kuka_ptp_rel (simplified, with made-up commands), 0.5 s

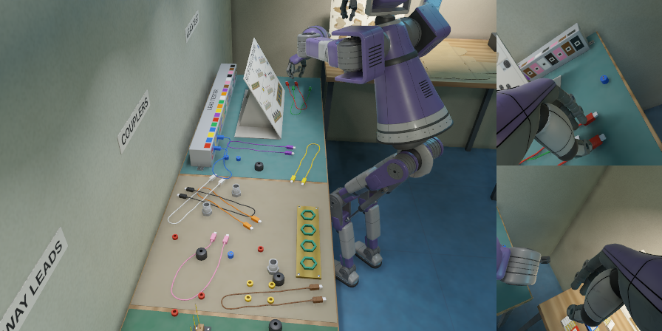R joints 151 69 -98 130 80 -88 70, 443 -240 333, 0 0 -100, 98 -17 0, 22, tips 15 28 124, 24 65 126, 6 66 125, -10 40 66. L joints 102 -12 -97 50 51 -99 123, 571 -61 52, 0 0 -100, -53 -85 0, 24, tips 15 -27 125, 23 -66 125, 6 -66 125, -10 -40 66. Torso joints 425. Base. Camera -791 1338 966, 62 -50 -60, -63 -78 -1

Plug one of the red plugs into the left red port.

L: PTP_REL {A1 -2.81, A2 -1.65, A3 -0.79, A4 -3.80, A5 -1.53, A6 2.19, A7 0.40}
L: GRIP(23.8)
